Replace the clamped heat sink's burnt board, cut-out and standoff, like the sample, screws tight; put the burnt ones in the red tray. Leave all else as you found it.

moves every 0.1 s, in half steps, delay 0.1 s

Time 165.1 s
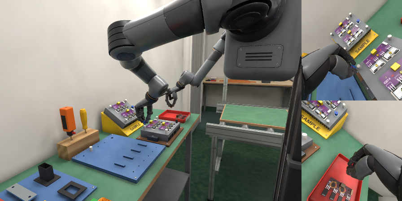C514 R535580551501600500412501547008t518534623i525559625m506557624r486543556e616471517 L492580471500600500578500438008t517465623i525441624m506441624r486458556e481489380

R513540559t501514496e498556496 L581500584500510500500
R508546536501502502500e496558497 L578500583500510500500
R505540518e496548497 L575500578500510500500
R503524505e500530496 L570500572500510500500
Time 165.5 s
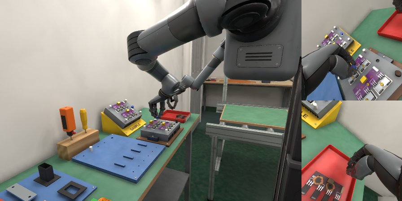C514 R538589562500600500412500547008t518534623i525559625m506557624r486543556e616482517 L510581488500600499573499432008t517465623i525441624m506441624r486458556e492493396

R500508500t500512496i499492497m500495497e499514498 L556506559502508499500
Rt500510497i499493498m500496498e499506498 L540522540503508501500e546528527
L520526521e530534509
L506522508502504499500e515526499
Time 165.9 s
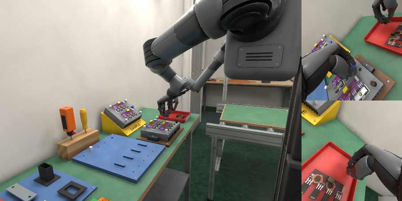C514 R538591563500600500412500547008t518534623i525560625m506557624r486543556e616486516 L521583500500600499569500428008t517465623i525441624m506441624r486458556e505497406

L500514500e504512498
Le499504498
hold
hold
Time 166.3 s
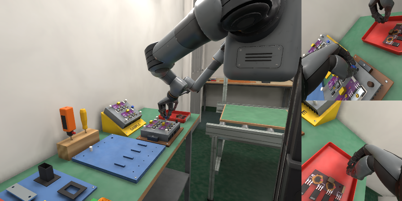C514 R538591563500600500412500547008t518534623i525560625m506557624r486543556e616486516 L521586500500600500568500427008t517465623i525441624m506441624r486458556e507501406

R496510502 L500508500
R492520502 L500516500
R494528501499498498500 L500518500
R498528501 L502516499501500502500
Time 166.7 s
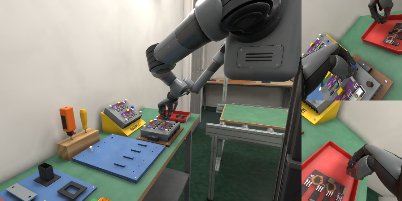C514 R537594563500600500412500547008t518534623i525560625m506557624r486543556e615488516 L521588500500600500568500427008t517465623i525441624m506441624r486458556e508501406

R500526500500500500500 L500510500
R502520499
R500510500
hold
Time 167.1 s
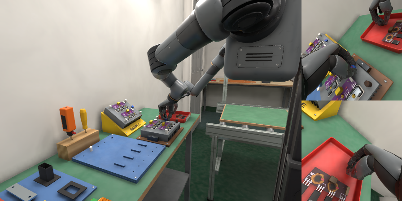C514 R537599563500600500412500547008t518534623i525560625m506557624r486543556e613493515 L521590500500600500568501427008t517466623i525441624m506441624r486458556e509502407

hold
R500500500t499510497m500496499
R500500500t499507498i500494498m500497499 L500502500t501482494i499509497m500508497r500500501
Rt500502499i500498499m500499499 L500508500t503470486i499516493m500514493
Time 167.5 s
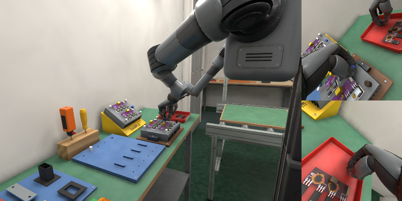C514 R537599563500600500412500547008t517534623i525559625m506557624r486543556e613494515 L521590500500600500568500427008t517466623i525441624m506441624r486458556e509502407

R498498501t501500500i500501500m500500499 L500514500t505462480i498520491m500518491
R498498501t501499500i500502500m500501500 L500520500t506462479m500518490
Rt500499500i500502500m500502500 L497526499t506462479i498520491m500519490
Rt500498500i500502500m500503500 L495524498r500500499
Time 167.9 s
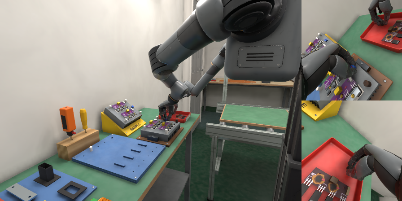C514 R537599563500600500412500547012t518532624i525561625m506558624r486543556e613494515 L522590500499600501568501427006t516465623i524443624m506442624r486458557e510503407

Rt500495500i501506500m500507500r500499502 L492524498
Rt500491500i501509500m500511501r500499505 L491524500
R497502504t500493500r500498506 L493524504
R497492504t499496500m500505500r500498506 L496524505
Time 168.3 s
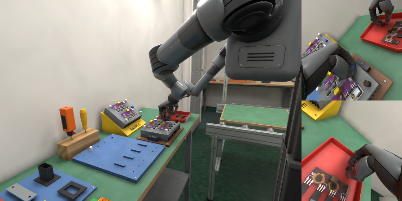C514 R538599563500600500412500547027t517525624i525569625m506568625r487541560e613494515 L521590500499600501568501427006t516465623i524443624m506442623r486458556e510503407

R497478504r500499505 L498524505
R509458500 L502524504
R528442497r500500502 L504524500
R547444491i500499500 L502524495
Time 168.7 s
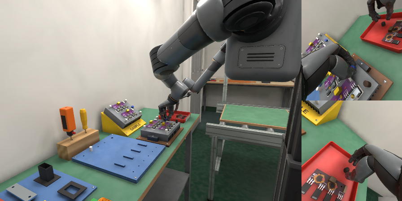C514 R539591562500600501412500547032t517523624i526571625m506571624r487540566e615488516 L522590500499600501569502427006t515465623i524444624m506442623r486458556e511503407

R558456485
R550472487 L498524496
R529482491 L497524499
R510494497
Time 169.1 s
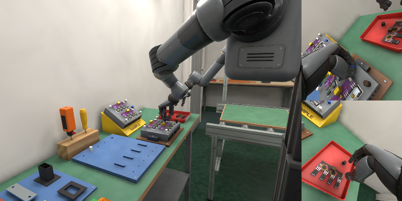C514 R550582558500600501412500547032t517523624i526570625m506571624r487540566e627477515 L522590500499600501568502427006t515465622i524443624m506441623r486458556e510503407

hold
hold
L497524499
hold
